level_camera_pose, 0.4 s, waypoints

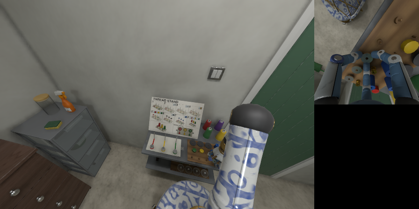R 396 761 297, 0 100 -1, 12 1 99, 25, tips 0 -20 146, 18 10 146, -17 10 146. Base. Camera 784, 0 65 76, 100 0 0
R599690324500600499512501599025t500500500i500500500m500500500 B500500500

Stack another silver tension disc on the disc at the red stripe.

R598687324500600499512501599007t500516492i479488488m520490489
